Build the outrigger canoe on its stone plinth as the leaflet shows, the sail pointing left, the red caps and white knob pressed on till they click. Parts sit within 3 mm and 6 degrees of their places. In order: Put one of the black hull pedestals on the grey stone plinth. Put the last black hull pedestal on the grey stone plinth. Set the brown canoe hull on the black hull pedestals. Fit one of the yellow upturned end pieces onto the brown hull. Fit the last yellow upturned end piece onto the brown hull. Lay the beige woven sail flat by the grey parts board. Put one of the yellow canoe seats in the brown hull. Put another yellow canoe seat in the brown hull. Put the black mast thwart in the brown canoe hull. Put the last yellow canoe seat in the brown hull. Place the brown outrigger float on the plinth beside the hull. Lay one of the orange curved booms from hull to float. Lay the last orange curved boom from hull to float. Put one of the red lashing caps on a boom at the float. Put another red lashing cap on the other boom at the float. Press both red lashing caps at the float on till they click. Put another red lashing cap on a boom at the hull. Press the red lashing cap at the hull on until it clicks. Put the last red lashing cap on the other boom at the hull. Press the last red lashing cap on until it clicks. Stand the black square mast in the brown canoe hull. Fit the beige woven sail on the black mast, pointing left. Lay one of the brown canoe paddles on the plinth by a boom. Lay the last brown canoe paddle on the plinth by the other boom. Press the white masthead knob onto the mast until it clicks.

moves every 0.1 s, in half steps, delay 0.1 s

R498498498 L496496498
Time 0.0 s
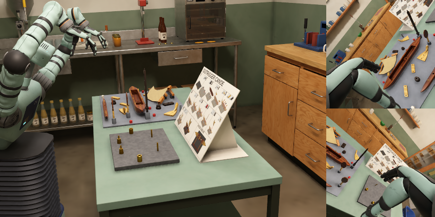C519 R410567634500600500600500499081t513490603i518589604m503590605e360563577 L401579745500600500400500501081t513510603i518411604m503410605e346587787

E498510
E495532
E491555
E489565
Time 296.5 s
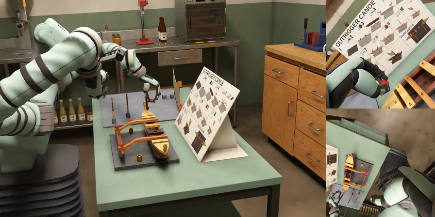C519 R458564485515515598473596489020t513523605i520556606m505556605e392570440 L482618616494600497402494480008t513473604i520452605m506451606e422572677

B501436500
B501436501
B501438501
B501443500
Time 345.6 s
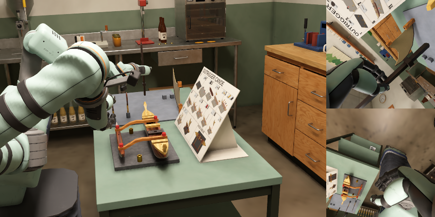C519 R470564431515515598474596489020t513523605i520556606m505556605e405570386 L471592660490511599401499490005t512470605i520452605m506453606e386576644

L507438448502522501500
L510446440500522500500
L512454433500520500500
L513460429500518500500e531488495
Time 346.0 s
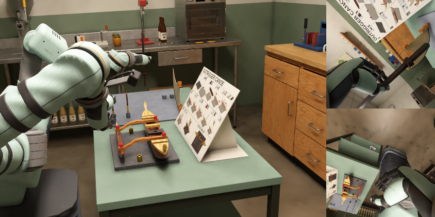C519 R470564431515515598474596489020t513523605i520556606m505556605e405570386 L474578649506510599400498506004t512470605i520452605m506453606e384573643

L514466427500514500500e540482491
L514468425502512501500
L513474422
L511480422500502500500
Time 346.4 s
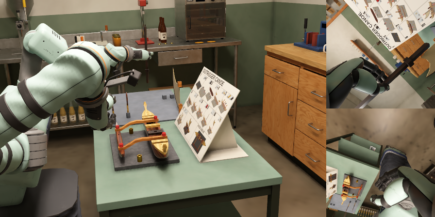C519 R470564431515515598473596489020t513523605i520556606m505556605e405570386 L478570630518510598402498518004t512470605i520452605m506453606e397569641

L510488419
L506498418500496500500
L501510419500490500500
L501520419500486500500e575450437
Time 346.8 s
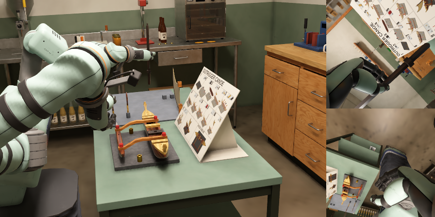C519 R470564431515515598473596489020t513523605i520556606m505556605e405570386 L481569614517510598402497518004t512470605i520452605m506453606e409566636

L501528421500484500500e558420417
L498532424500484500500e546408397
L497536428500482500500e536408379
L500540431498480501500e534420366
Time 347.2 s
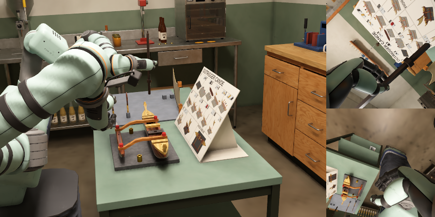C519 R470564431515515598473596489020t513523605i520556606m505556605e405570386 L481576597507509599400497507004t512470605i520452605m506453606e423550618

L504538432498482501500e534446366
L507540433498484499500e538478380
L515550444498488499500
L519560458498490501500
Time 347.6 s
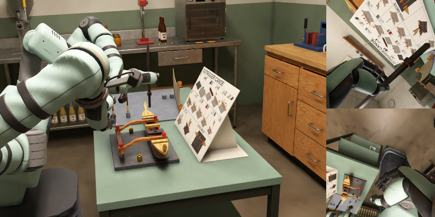C519 R470564431515515598473596489020t513523605i520556606m505556605e405570386 L482585581492508599400497492004t512470605i520452605m506453606e431537589

L515566477
L509564492
L502550499500500500500
L498534499e523526492
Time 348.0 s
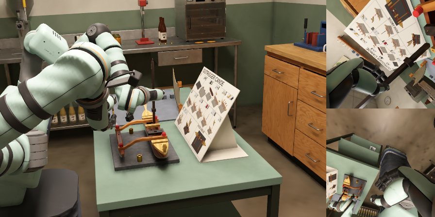C519 R470564431515515598473596489020t513523605i520556606m505556605e405570387 L486599575487509599401497487004t512470605i520453605m506453606e439543576

L496516501e513516504
hold
hold
L498498501498500499500
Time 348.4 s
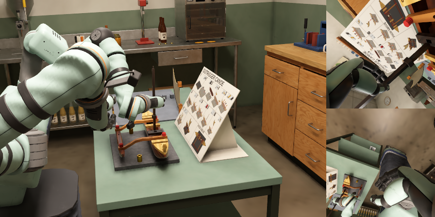C519 R470564431515515598473596489020t513523605i520556606m505556605e405570386 L486604575487509599401497487004t512470605i520453605m506453606e442546575

hold
L497496497501498496500
L495496494504498493500t502489497i499504499
hold
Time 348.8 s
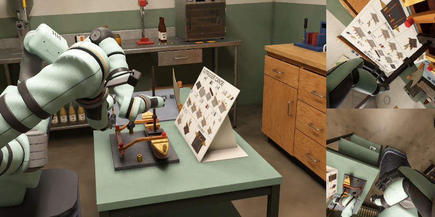C519 R470564431515515598473596489020t513523605i520556606m505556605e405570386 L486604574486509599401499486005t512470605i520452605m506453606e442546574

L498498499
L498500501
L498502501
L498504501
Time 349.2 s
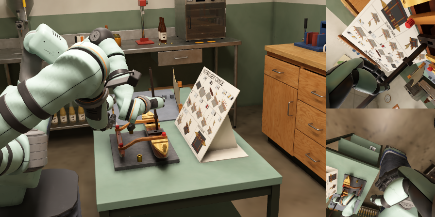C519 R470564431515515598473596489020t513523605i520556606m505556605e405570386 L486604574486508599401500486005t513469605i520452606m506453606e442546571

L498506501
L498508501
L498510501
hold
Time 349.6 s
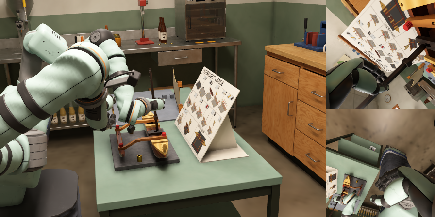C519 R470564431515515598474596489020t513523605i520556606m505556605e405570387 L486606574486508599401500486005t512469605i520452606m506453606e442546571

hold
L497498503500498500500
hold
hold
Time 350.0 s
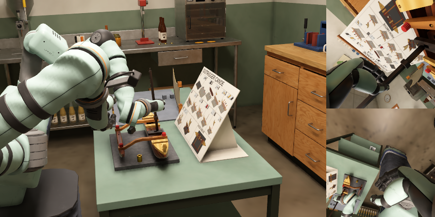C519 R470564431515515598473596489020t513523605i520556606m505556605e405570386 L486607574486508599401500486004t512469605i520452606m506453606e443547570

hold
hold
hold
hold
hold
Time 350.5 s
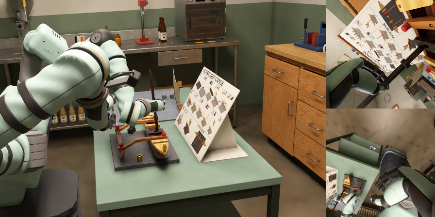C519 R470564431515515598474596489020t513523605i520556606m505556605e405570386 L486607574486508599401500486004t512469605i520452606m506453606e443547570

L498496501
L498492501
L498492501
L498492501
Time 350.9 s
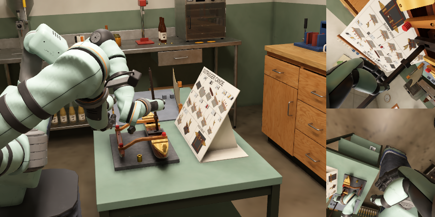C519 R470564431515515598473596489020t513523605i520556606m505556605e405570386 L486606574486508599401500486004t513469605i520452606m506453606e443547570

L498492501
hold
hold
hold
L496496501496500507500
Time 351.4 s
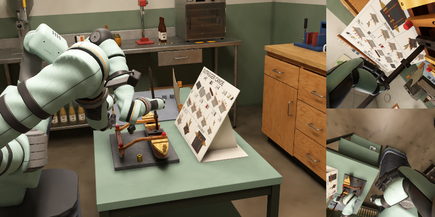C519 R470564431515515598474596489020t513523605i520556606m505556605e405570387 L486605574486508599401500486004t513469605i520452606m506453606e442546570

L496494501494500513500
L496496501495500509500
L497496503
hold
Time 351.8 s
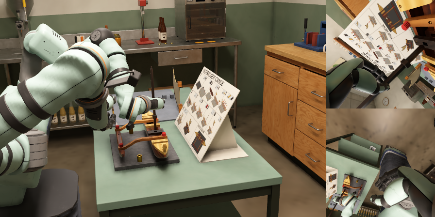C519 R470564431515515598474596489020t513523605i520556606m505556605e405570387 L486605574485510598401493486004t513469605i520452606m506453606e442546573

hold
L498500499
L498502499
L498504501
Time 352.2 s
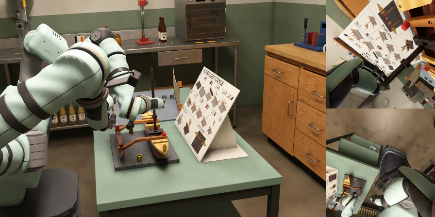C519 R470564431515515598474596489020t513523605i520556606m505556605e405570387 L486605574485510598401493486004t513469605i520452606m506453606e442546573

L498506501t500490496i500506498m499505498
L498508501
L498506501
L498504501
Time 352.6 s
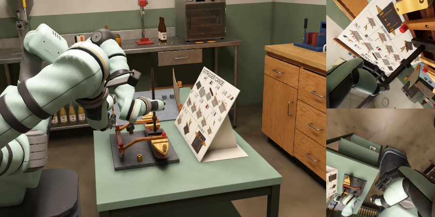C519 R470564431515515598474596489020t513523605i520556606m505556605e405570387 L486607574485510598401493486005t512470605i521452606m505453606e443547573

L498504501
hold
hold
hold
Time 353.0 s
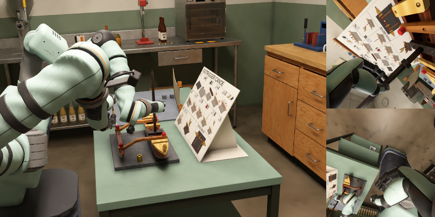C519 R470564431515515598473596489020t513523605i520556606m505556605e405570387 L486608573485510598401493486005t512470605i521452606m505453606e443548572

L497504503499502498500
L496514505499504498500e510514507
L496520505e515520507
L497522503
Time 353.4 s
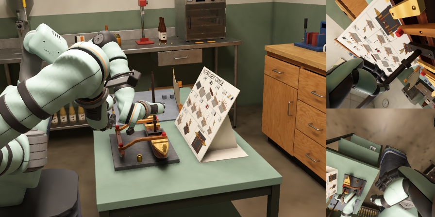C519 R470564431515515598474596489020t513523605i520556606m505556605e405570386 L486611574487511599401494487005t512470605i521452606m505453606e444549573

L498518501
L498514499
L498512501
L498510501
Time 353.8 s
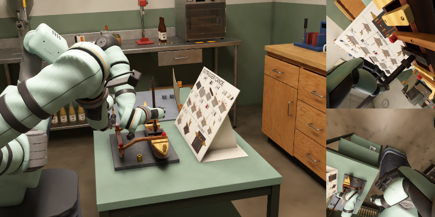C519 R470564431515515598473596489020t513523605i520556606m505556605e405570386 L486615574487510599401494487005t512470605i521452606m505453606e446552572

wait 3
Lt501494498i499503499m500502499
Lt499500500i500501500m500501500
L497498503t500501500i500499500m500499500
Lt500501500i500498500m500498500
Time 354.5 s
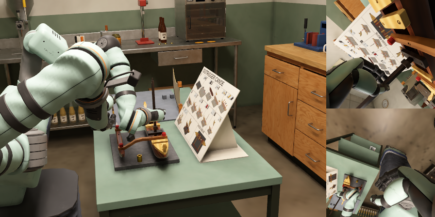C519 R470564431515515598473596489020t513523605i520556606m505556605e405570386 L486616574487511599401494487006t512471605i521452606m505453606e447553571

Lt500502500i500497500m500497500
Lt500502500i500497500m500497500
Lt500505500i500494500m500493500
Lm500495499
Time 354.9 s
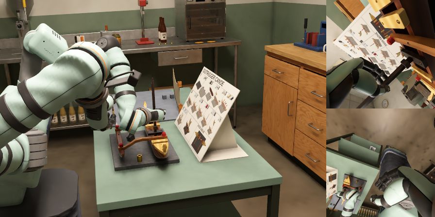C519 R470564431515515598473596489020t513523605i520556606m505556605e405570386 L486616574487511599401494487012t512473605i521449606m505449606e447553571

Li499497499
Lt501501500
hold
hold
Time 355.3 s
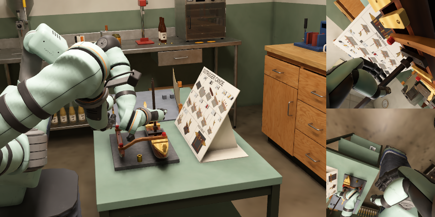C519 R470564431515515598473596489020t513523605i520556606m505556605e405570386 L486616574487511599401494487019t512477605i520445605m505445605e447553571

L498496493
L500496479
L502494465
L504492453e503510461
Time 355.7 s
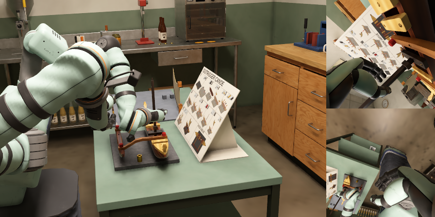C519 R470564431515515598474596489020t513523605i520556606m505556605e405570386 L486616572487511599401494487019t513477605i520445605m505445605e447553569

L503492449e503512461
L504492453e501510463
L501484469t500505499i500495500m500494500e498502479
L500472487t500506499i500494500m500493500
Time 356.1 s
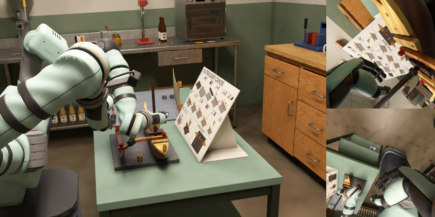C519 R470564431515515598473596489020t513523605i520556606m505556605e405570387 L488615561487511599401494487019t513477605i520445605m505445605e447554560

L505454504496500499500
L515434513490500497500t500503500
L530426524489498497500
L550430536489498497500
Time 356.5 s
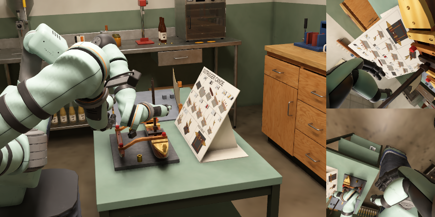C519 R470564431515515598474596489020t513523605i520556606m505556605e405570386 L490606560487514598401495487031t513482604i520439605m505438605e444549564

L563440548489500497500e507510567
L568452560489500497500e514526571
L567464568489500497500
L563472575487500494500
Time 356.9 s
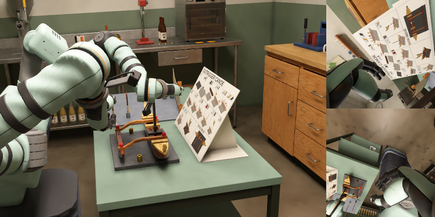C519 R470564431515515598473596489020t513523605i520556606m505556605e405570386 L503593570486524596401495486032t512483604i520439605m505438605e445550579

L557480582487500494500
L551486586489500497500
L546490589489500497500e504544557
L541492594489500495500e501540552
